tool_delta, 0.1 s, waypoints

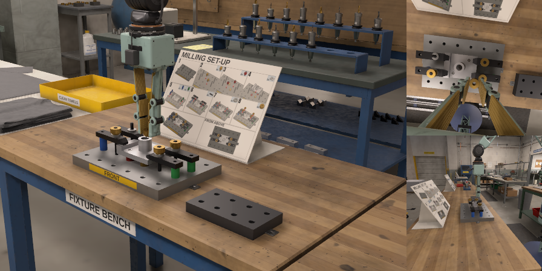R -138 436 1376, 0 100 -1, 73 0 -69, 29. Camera 1436, 0 32 95, 100 -1 0

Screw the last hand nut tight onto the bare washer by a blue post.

R515472500501501465471
